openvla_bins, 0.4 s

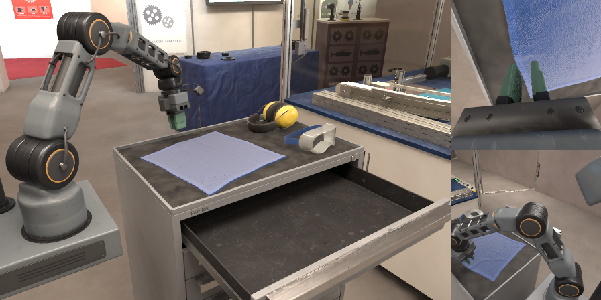R -155 -83 1254, 16 95 25, 69 8 -72, 18. Camera 1452, -2 -92 -40

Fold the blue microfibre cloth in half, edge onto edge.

127 130 131 127 128 128 48
